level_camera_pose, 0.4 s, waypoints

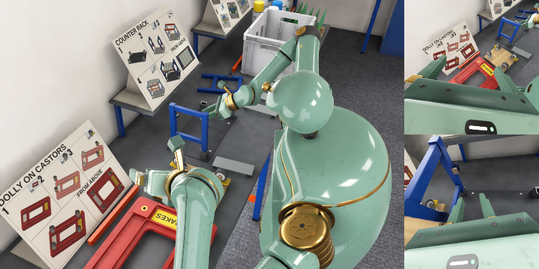R 20 914 1208, -80 57 16, 19 -2 98, 36. L -90 612 583, -42 54 73, 90 33 27, 110. Base. Camera 1074, 1 64 76, 100 -1 0
R505729552420557516519498598036 L478653396458554573590533527110 B500500500

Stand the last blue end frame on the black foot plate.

R505728552419557516519498598036 B500483480
